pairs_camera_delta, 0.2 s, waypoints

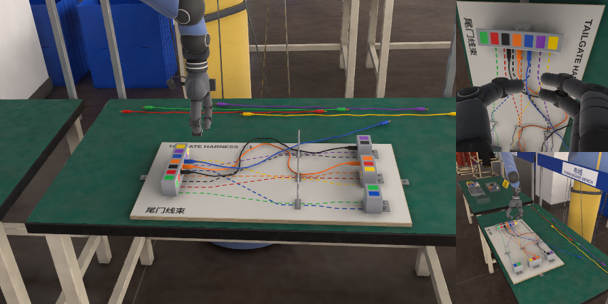R -79 -60 1535, 3 91 40, 11 -40 91, 25, tips 0 -24 159, 15 23 160, -15 22 160. Base. Camera 882, -6 -85 -52

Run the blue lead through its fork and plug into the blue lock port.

position x=+43 y=-16 z=+9 rotation rx=+0.5 ry=-2.0 rz=-0.7 grip=-1 thumb thumb_x=+0 thumb_y=+0 thumb_z=+0 index index_x=+0 index_y=+0 index_z=+0 middle middle_x=+0 middle_y=+0 middle_z=+0 | base forward=+0 left=+0 turn_left=+0.0
